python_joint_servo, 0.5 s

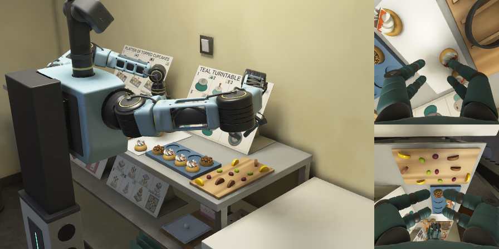R joints 107 61 -106 101 111 -78 -144, 480 -237 166, 0 28 -96, -100 -1 0, 18, tips 19 -17 109, 19 17 109, -19 17 109, -19 -17 109. L joints 102 47 -115 95 -83 73 102, 503 230 71, 0 -1 -100, 54 84 -1, 42, tips 19 29 130, 19 -29 131, -19 -29 131, -19 30 131. Torso joints 709. Base. Camera -552 -1180 774, 60 70 -37, 76 -65 -1
right.servo_j([1.868, 1.072, -1.844, 1.758, 1.932, -1.363, -2.514])
right.gripper.move(0.018)
right.move_thumb(0.019, -0.017, 0.109)
right.move_index(0.019, 0.017, 0.109)
right.move_middle(-0.019, 0.017, 0.109)
right.move_ring(-0.019, -0.017, 0.109)
left.servo_j([1.779, 0.817, -2.013, 1.652, -1.442, 1.267, 1.778])
left.gripper.move(0.042)
left.move_thumb(0.019, 0.029, 0.130)
left.move_index(0.019, -0.029, 0.131)
left.move_middle(-0.019, -0.029, 0.131)
left.move_ring(-0.019, 0.030, 0.131)
torso.move(0.709)
base.move(0.000, 0.000, 0.000)

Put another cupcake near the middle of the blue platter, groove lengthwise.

right.servo_j([1.867, 1.071, -1.844, 1.758, 1.931, -1.362, -2.513])
right.gripper.move(0.019)
right.move_index(0.019, 0.018, 0.109)
right.move_middle(-0.019, 0.018, 0.109)
right.move_ring(-0.019, -0.018, 0.109)
left.servo_j([1.783, 0.857, -2.041, 1.599, -1.437, 1.256, 1.788])
left.move_thumb(0.019, 0.028, 0.130)
left.move_ring(-0.019, 0.029, 0.131)
